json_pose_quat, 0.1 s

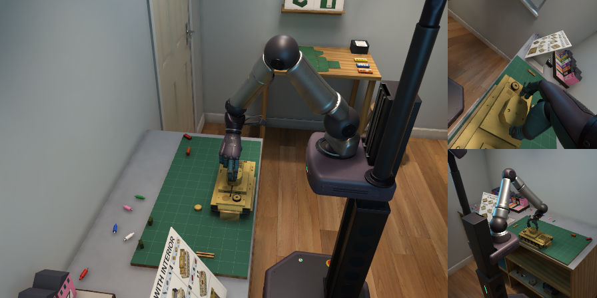R 415 33 143, 2 0 -100, -1 100 0, 70, tips 15 4 124, 24 90 126, 7 90 126, -10 41 63, -22 40 57. Base. Camera 291 1112 1010, 12 -81 -58, -99 -15 0
{"arm": {"position": [0.415, 0.033, 0.143], "rotation": [0.012, -0.003, 1.000, -0.002], "gripper": 0.070, "thumb": [0.015, 0.004, 0.124], "index": [0.024, 0.090, 0.126], "middle": [0.007, 0.090, 0.126], "ring": [-0.010, 0.041, 0.063], "little": [-0.022, 0.040, 0.057]}, "base": [0.000, 0.000, 0.000]}

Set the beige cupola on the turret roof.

{"arm": {"position": [0.440, 0.051, 0.161], "rotation": [0.011, 0.041, 0.999, -0.003], "gripper": 0.048, "thumb": [0.015, 0.016, 0.124], "index": [0.024, 0.079, 0.126], "middle": [0.007, 0.078, 0.126], "ring": [-0.010, 0.040, 0.067], "little": [-0.021, 0.039, 0.059]}}
